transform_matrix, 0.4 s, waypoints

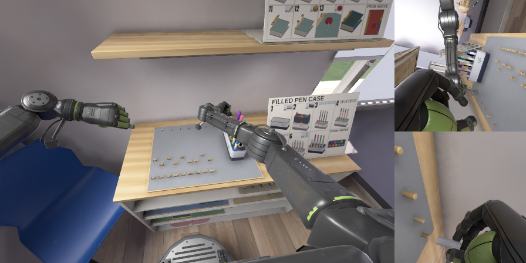R 685 -274 75, -5 -86 -52, 100 -6 0, 2, tips 18 32 125, 21 54 119, 5 43 113, -9 34 64, -20 35 59. L 516 196 223, 46 -43 -78, 38 89 -26, 5, tips 22 -31 124, 21 -64 125, 5 -37 69, -9 -34 64, -20 -36 59. Base. Camera 105 -9 585, 69 -9 -72, -13 -99 0
right matrix: 0.026 0.998 -0.050 0.685 0.515 -0.056 -0.855 -0.274 -0.857 -0.003 -0.516 0.075; gripper: 0.002; thumb: 0.018 0.032 0.125; index: 0.021 0.054 0.119; middle: 0.005 0.043 0.113; ring: -0.009 0.034 0.064; little: -0.020 0.035 0.059
left matrix: -0.801 0.379 0.464 0.516 0.172 0.887 -0.428 0.196 -0.574 -0.263 -0.776 0.223; gripper: 0.005; thumb: 0.022 -0.031 0.124; index: 0.021 -0.064 0.125; middle: 0.005 -0.037 0.069; ring: -0.009 -0.034 0.064; little: -0.020 -0.036 0.059
base: 0.000 0.000 0.000

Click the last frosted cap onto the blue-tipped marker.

right matrix: -0.035 0.998 0.059 0.629 0.514 0.069 -0.855 -0.218 -0.857 0.000 -0.516 0.124; gripper: 0.000; thumb: 0.021 0.038 0.123; index: 0.021 0.047 0.115; middle: 0.005 0.042 0.115; ring: -0.009 0.035 0.064; little: -0.019 0.034 0.060
left matrix: -0.801 0.379 0.465 0.515 0.172 0.888 -0.427 0.196 -0.574 -0.262 -0.776 0.224; gripper: 0.004; index: 0.022 -0.064 0.126; ring: -0.009 -0.033 0.065; little: -0.019 -0.035 0.059
